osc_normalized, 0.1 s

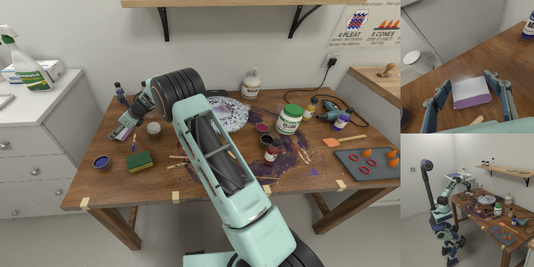R 643 479 32, 24 68 -69, 95 -32 1, 90. Base. Head -4 45. Camera 1 129 615, 71 -5 -71, -7 -100 0

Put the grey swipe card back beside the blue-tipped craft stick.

[0.000, 0.000, -0.004, 0.000, 0.000, 0.000, -0.28, 0.000, 0.000, 0.000, 0.000, 0.000]
